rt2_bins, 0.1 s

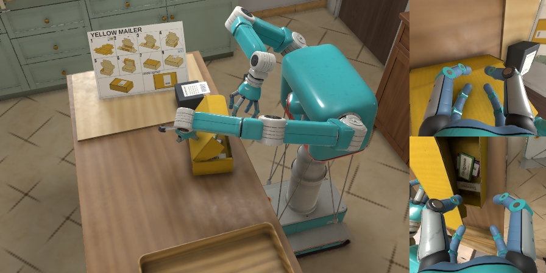R 401 73 214, 38 15 -91, -58 81 -11, 75, tips 0 -44 123, 44 0 123, 0 44 123, -44 0 123. L 604 41 128, -10 -52 -85, 63 -70 34, 36, tips 0 25 123, 25 0 123, 0 -25 123, -25 0 123. Base. Camera 792 1161 1329, -15 -66 -73, -97 24 -2

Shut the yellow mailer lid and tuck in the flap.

0 141 121 134 132 146 130 103 128 128 128 128 128 128 128 128 128 128 128 128 128 128 128 128 128 128 180 128 128 128 128 128 128 128 128 128 128 128 128 128 128 128
